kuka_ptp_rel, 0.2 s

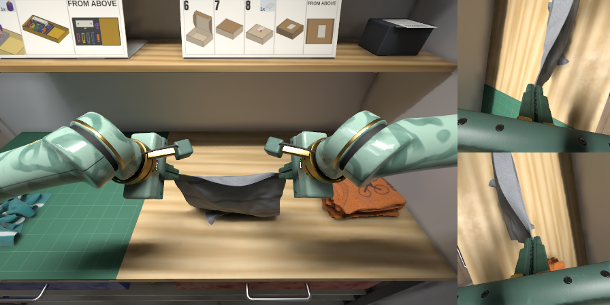R joints 110 47 -103 137 84 -86 30, 439 -126 1038, 53 18 -83, 84 -1 54, 2. L joints 74 44 -65 138 92 -115 28, 438 126 1036, 53 -19 -83, -84 1 -54, 2. Torso joints 326. Base. Head 0 43. Camera 154 0 1367, 73 0 -68, 0 -100 0

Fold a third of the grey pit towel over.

R: PTP_REL {A1 1.80, A2 -0.12, A3 1.60, A4 -2.55, A5 -0.10, A6 -0.24, A7 -2.95}
R: GRIP(3.2)
L: PTP_REL {A1 2.00, A2 -0.79, A3 1.75, A4 -2.46, A5 -1.35, A6 0.49, A7 -3.01}
L: GRIP(2.8)
